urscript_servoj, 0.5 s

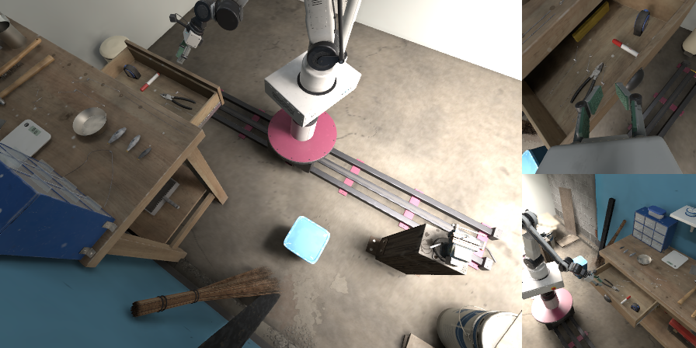R joints 140 15 138 26 52 -35, -409 -480 882, -25 -66 -71, -92 40 -5, 27. Torso joints 161. Base. Camera 578 -726 1689, -33 20 -92, 62 78 -5
servoj([2.4466, 0.2686, 2.4171, 0.4589, 0.9124, -0.6030])
rq_move(200)
set_torso([0.161])
set_base([0.000, 0.000, 0.0000])

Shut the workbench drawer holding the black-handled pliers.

servoj([2.6379, 0.4419, 2.5085, 0.7943, 1.2535, -1.2284])
rq_move(216)
